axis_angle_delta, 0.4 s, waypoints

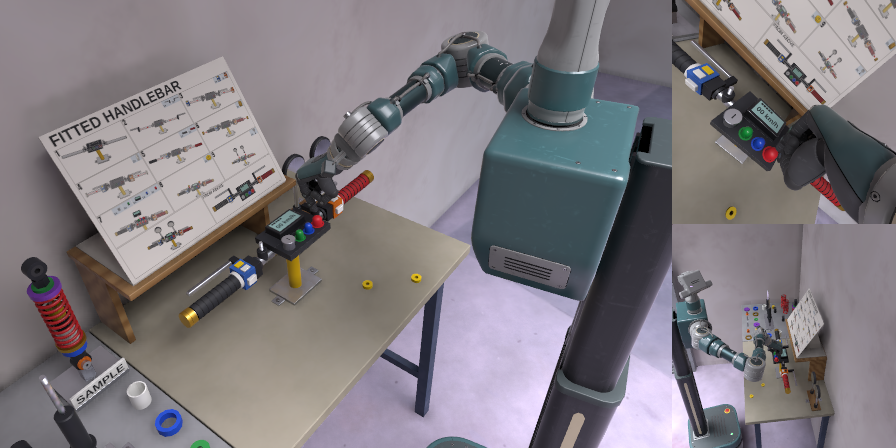R 487 -110 226, 0 -1 -100, 100 -1 0, 0, tips 22 45 81, 17 51 125, 6 44 74, -10 40 66, -22 39 60. Base. Camera -6 695 924, 38 -69 -62, -89 -46 -3

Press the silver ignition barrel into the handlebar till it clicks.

position: 1.1 5.6 -0.5; rotation: 0.00 -1.00 0.01 8.4; thumb: 0.0 -0.1 0.0; index: 0.0 -0.3 -0.1; middle: 0.0 0.0 0.0; ring: 0.0 0.0 0.0; little: 0.0 0.0 0.0
base: 0.0 0.0 0.0
